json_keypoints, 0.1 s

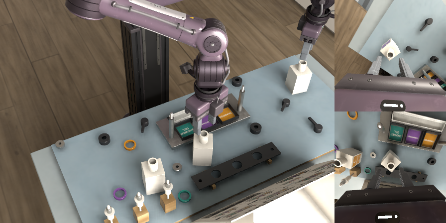R 534 -112 1021, 0 0 -100, -26 96 0, 46. L 421 322 1024, 0 0 -100, 56 -83 0, 46. Base. Camera 1178 -545 1933, -60 30 -74, 45 89 -1
{"right": {"points": [534.5, -112.6, 1140.8, 542.8, -144.1, 1020.7, 525.3, -80.6, 1020.9]}, "left": {"points": [420.7, 322.5, 1143.9, 439.4, 294.5, 1024.0, 402.0, 349.3, 1023.8]}, "base": [0.0, 0.0, 0.000]}

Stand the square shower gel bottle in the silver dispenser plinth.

{"right": {"points": [532.2, -110.8, 1110.9, 540.7, -142.7, 990.9, 523.3, -79.2, 990.8]}, "left": {"points": [420.7, 322.5, 1143.9, 439.3, 294.6, 1024.0, 402.0, 349.3, 1023.8]}}
